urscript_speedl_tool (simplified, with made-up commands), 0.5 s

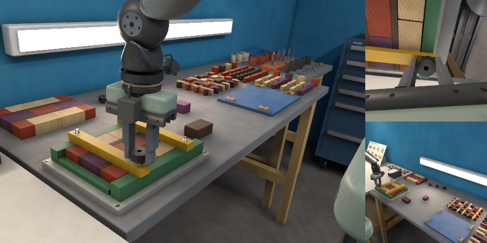R -56 269 487, 0 100 0, 90 0 -44, 32. Base. Camera 351, 3 38 92, 100 -7 0

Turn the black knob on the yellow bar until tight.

speedl(in_tool([0.000, -0.001, -0.001, 0.00, 0.01, 1.81]), a=5)
rq_move(255)
set_base([0.000, 0.000, 0.000])
